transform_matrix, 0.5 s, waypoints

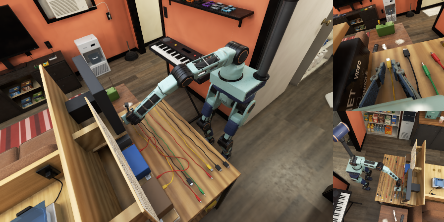R 678 -340 30, 2 -76 -65, -100 -3 1, 23. Base. Camera 800 487 889, -32 -58 -74, -80 59 -11
matrix: 0.028 -0.999 0.022 0.678 -0.647 -0.035 -0.762 -0.340 0.762 0.007 -0.648 0.030; gripper: 0.023
base: 0.000 0.000 0.000

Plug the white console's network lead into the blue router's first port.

matrix: 0.033 -0.999 0.030 0.678 -0.647 -0.044 -0.762 -0.340 0.762 0.006 -0.647 0.024; gripper: 0.000
